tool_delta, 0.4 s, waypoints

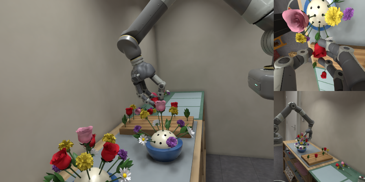R 66 182 860, 34 94 5, -85 28 45, 36, tips 0 -30 176, 30 4 177, 0 29 178, -30 7 178. Base. Camera 426, -1 16 99, 100 9 0

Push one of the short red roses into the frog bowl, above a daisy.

R502500505500500500485t500506498i500497499m500494498r500497499 B500500500
